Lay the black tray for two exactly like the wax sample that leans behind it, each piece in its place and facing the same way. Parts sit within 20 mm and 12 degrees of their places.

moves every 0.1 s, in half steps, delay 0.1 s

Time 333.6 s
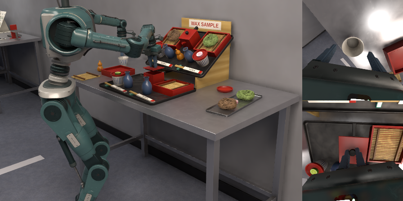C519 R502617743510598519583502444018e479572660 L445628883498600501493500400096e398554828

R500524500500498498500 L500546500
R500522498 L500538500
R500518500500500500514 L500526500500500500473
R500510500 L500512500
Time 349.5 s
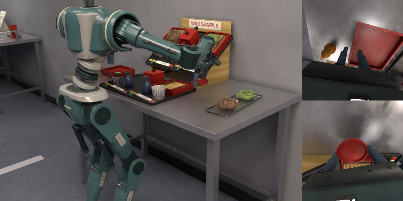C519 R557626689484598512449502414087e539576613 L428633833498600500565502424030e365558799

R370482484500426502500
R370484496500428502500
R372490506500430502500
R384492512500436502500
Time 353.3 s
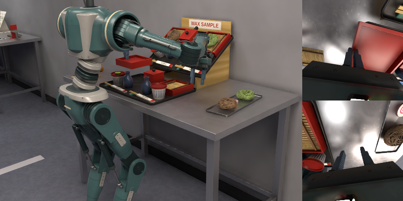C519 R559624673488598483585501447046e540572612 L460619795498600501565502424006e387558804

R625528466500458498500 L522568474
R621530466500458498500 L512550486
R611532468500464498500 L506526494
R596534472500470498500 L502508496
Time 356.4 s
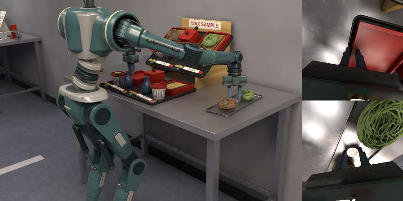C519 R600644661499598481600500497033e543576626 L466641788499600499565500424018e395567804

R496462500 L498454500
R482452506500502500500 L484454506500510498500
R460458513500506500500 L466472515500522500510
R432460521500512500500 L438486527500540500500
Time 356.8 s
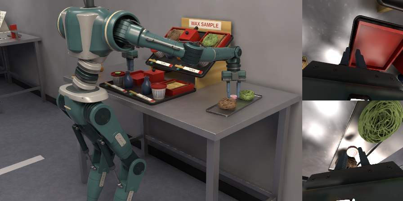C519 R598637662499598481600500496033e543574623 L464633789500600499561500421018e393564804

R410464525500516500500 L417492539500554500500e414474491
R393466532500520500500 L393498548500568500500e396470482
R383466536500522502500 L381502554500578500500
R377470536500524502500 L375508556500584500500
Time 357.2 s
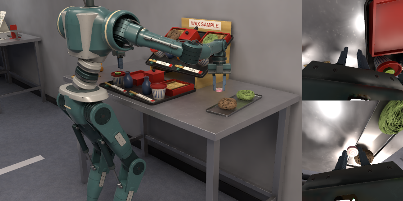C519 R576628668497598481598499482033e540571613 L442632799499600500517500401028e369558800

R377470536500524502500 L375512556500584500500
R375472536500522502500 L375514556502584502500
R377474536500522502500 L375514554502582502500
R377476538500524502500 L387516550502576500500
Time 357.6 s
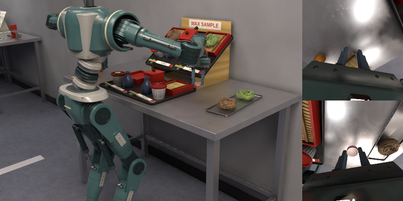C519 R550622676495598482594499467033e540572612 L415634810498600501458500409028e349553790

R375478538500524502500e510502528 L403516544500566500500
R373488540500522502500e515500538 L429518533500550500500
R377500538500522502500e515504548 L450518523500534500500
R387508536500522504500e511516554 L474512512502518500500
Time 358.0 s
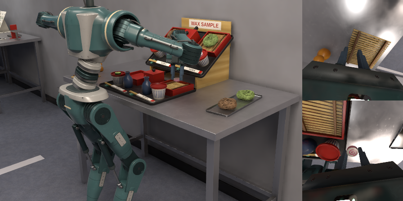C519 R528619683492598483589499454033e541572616 L400637817498600500429499429028e342550784

R401508532500518504500e509518554
R424510523500514502500e507510546
R448510515500510500500e505506532
R472506508
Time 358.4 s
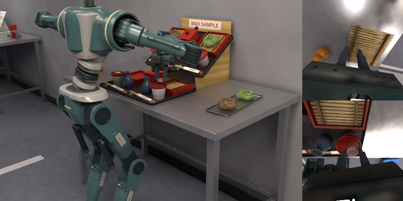C519 R508622688489598484582500443033e543575628 L398638818498600501426499433028e341550783

hold
R500500500500500502500
hold
hold
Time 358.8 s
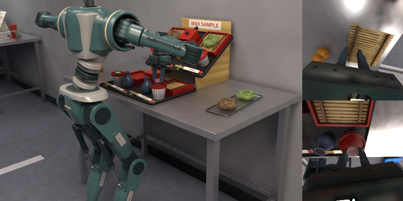C519 R507622689488598484582500442033e543576629 L398638818498600501426499433028e341550783

R502520500 L502522500498502502500
R504538500500502500500 L502542500
R502536500 L502542500
R500522500500500500512 L500526500
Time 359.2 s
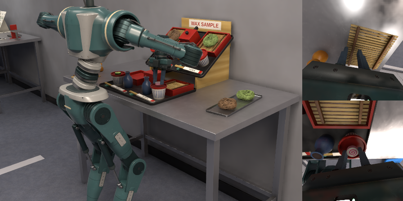C519 R508627689488598484581500442033e543577628 L398644818497600500425498434028e343551785

R500510500 L500512500
hold
hold
L500502500
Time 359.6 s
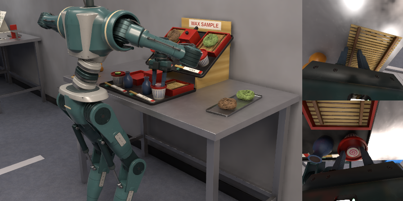C519 R507629689488598484581501442045e542578628 L398646818497600500425498434028e344551786

hold
hold
L500502500500500500472
hold
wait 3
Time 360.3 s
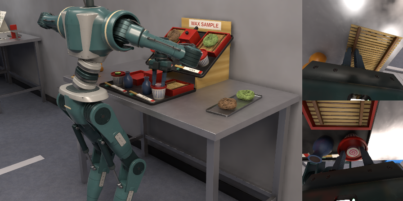C519 R507629689488598484581501442045e542578628 L398646818497600501425498434007e344551786

hold
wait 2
R500482500 L500482500
R504464500500498500500 L504460500
R520460498500490500500 L520446498500490500500
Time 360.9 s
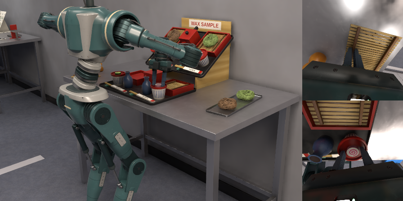C519 R507628689488598484581500442045e542578628 L398645818497600500425498434007e344551785

R542470493500480500540 L540448491498478500500
R570478491500468500540 L572448485498462500500
R592482487500458500540 L598448478500448500500
R612486482500448500540 L614448470500436500500
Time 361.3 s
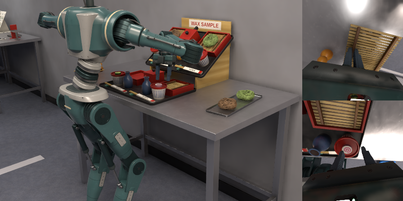C519 R516621688490598483588500453056e544573626 L406634816498600500436498423007e345551786

R624492482500440500539 L619452462500432500500
R630500482500438500500 L621454454500430500500e583512551
R632504482500436498500 L619460448500428500500e597504548
R632508482500436498500 L617470442498426500500
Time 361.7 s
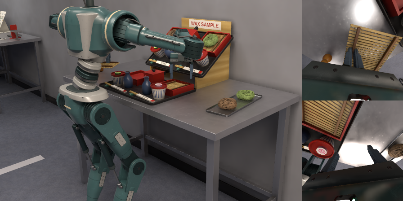C519 R544619684499598480600501497097e544567619 L434623808498600500485500401007e364555799

R632510484500436498500 L615484432498424500500
R630514484500438498500 L615496424500424500500
R630514484500438498500 L609506420500426500500
R630516486500436498500 L591524429500436498500
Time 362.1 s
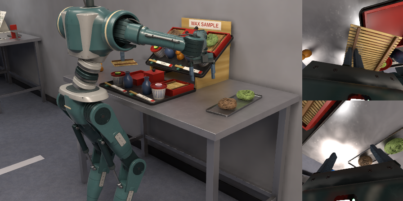C519 R567620680507598481593500536104e544565618 L456620795499600500532500405007e382557804

R630516488502436500500 L569540443500450498500
R630518486500436500500 L537550465498470498500
R628518486500438498500 L514546488e514514498
R614520490500444496500 L500528500
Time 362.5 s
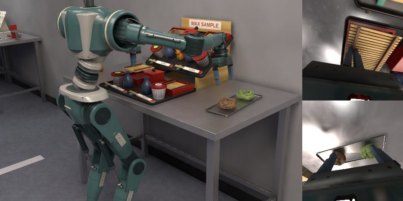C519 R598624676514598487564501577104e545565624 L471629783499600499564500423007e400563804

R598520492502452498500 L498510502
R574522495502462498500
R552520497500474498500
R526512500500486498500
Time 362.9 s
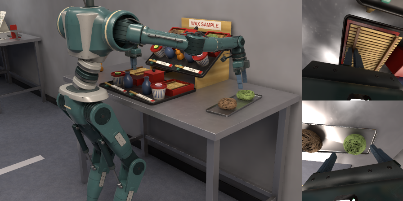C519 R615628674518598493540500592104e547566632 L471631783500600499564499423007e399563804

R508504502
hold
hold
hold
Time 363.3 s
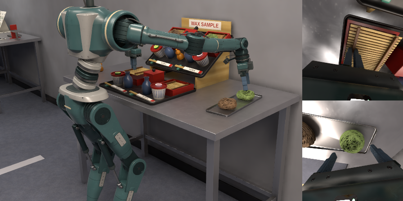C519 R618629674519598494534499594104e547566634 L471631783500600499564499423007e399563804

R500520502 L500510500500498500500
R498540502502498498500 L500524502
R498558502 L500534500500498502500
R500564500 L500534500
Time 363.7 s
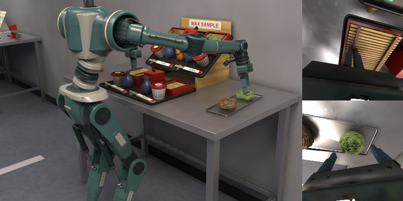C519 R618633674519598495533499594104e546568635 L471633783500600499565500424007e400564804

R500552502 L500530500502500500500
R500532500500500500475 L500524500500500498510
R500512500 L500512498
L500504500500500500500
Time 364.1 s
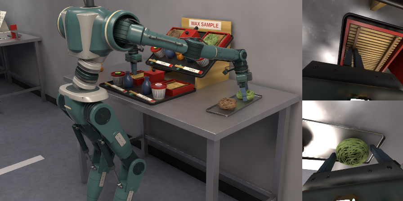C519 R618644675520598495533498594102e546572638 L470640783499600500565500424010e400567803

hold
hold
hold
hold
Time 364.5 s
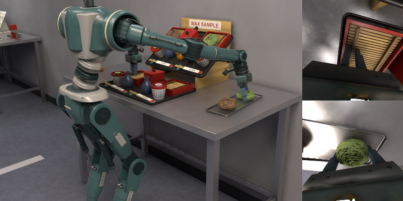C519 R618644674520598495533498594080e545573638 L471640783500600500565500424017e400567803

hold
R500480502 L498482502
R498462502 L496462504
R482456500500502500500 L488458512500502500500
R460464499500504500500 L472468524500504500535
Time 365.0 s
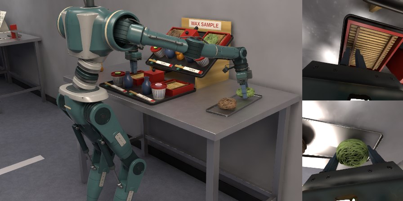C519 R617639675520598495533498594080e546570634 L470634784499600500565500424017e399565804

R432470501500506500500 L455476545500506500500
R406472504500506500500 L437476563500506500500
R384474510500508502500 L419478577500508500500
R370476518500510502500 L409478587502510500500e402470488
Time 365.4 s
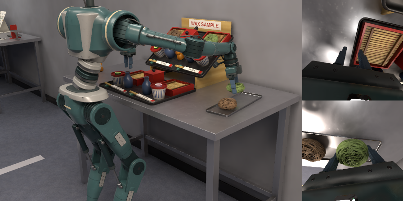C519 R602633675520598494537498593080e544568623 L460630794499600500562500421040e389562804

R364478528500510502500 L405480592502512500500e408470481
R367478536500510502500 L406482594500512502500
R369480546500510502500 L404486594500512502500
R373482556500510502500 L404488594500510500500
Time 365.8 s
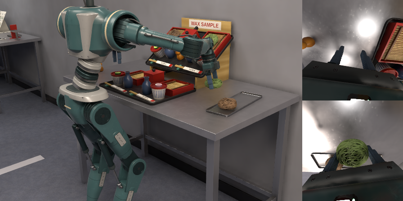C519 R575628681519598493543498590080e542566614 L440625813499600500555501416052e369557801

R377488566500510500500e513516550 L404488594502510500500
R381496574500512500500e515522570 L405490592502512502500
R385504582500512502500e513528590 L415494585502512502500
R393506588500510502500 L427498573500510500500
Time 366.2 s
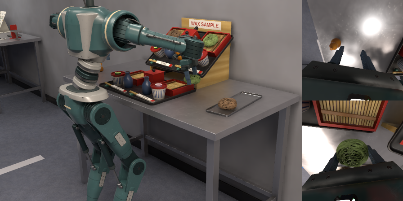C519 R547627698518598491551498586080e545570628 L417623834498600501547502412052e356554794

R407508586500508502500 L443500557500506500500
R423510577500506500500 L459500539502504500500
R445512559500506500500 L480498520
R463512543
